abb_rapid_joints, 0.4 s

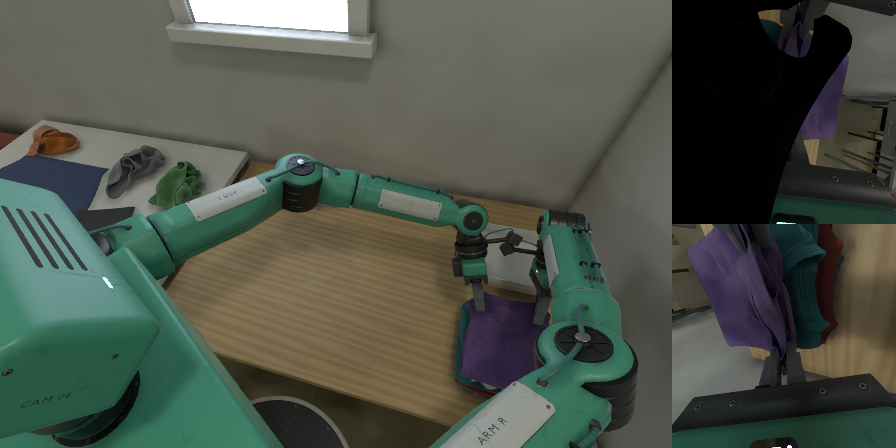R joints 89 14 -119 41 106 -103 -95, 704 -270 114, -45 -31 -84, 75 38 -54, 8. L joints 81 0 -99 53 127 -64 -17, 642 -164 115, -29 -56 -78, -75 -38 55, 7. Torso joints 626. Base. Camera 174 -233 871, 41 49 -77, 72 -69 -5
T_ROB_R: MoveAbsJ [88.8,13.7,-118.6,40.7,105.6,-103.1,-94.5], vmax, fine, tool0;
T_ROB_R: g_MoveTo 7.6;
T_ROB_L: MoveAbsJ [81.2,0.1,-99.0,52.5,127.0,-63.9,-16.6], vmax, fine, tool0;
T_ROB_L: g_MoveTo 7.2;
Set_torso [625.5];
Set_base [0.0,0.0,0.0];

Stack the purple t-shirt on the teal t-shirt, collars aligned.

T_ROB_R: MoveAbsJ [86.9,12.0,-118.4,37.0,104.8,-102.6,-96.0], vmax, fine, tool0;
T_ROB_R: g_MoveTo 4.1;
T_ROB_L: MoveAbsJ [79.6,-0.7,-98.6,50.0,126.5,-64.4,-18.5], vmax, fine, tool0;
T_ROB_L: g_MoveTo 4.3;
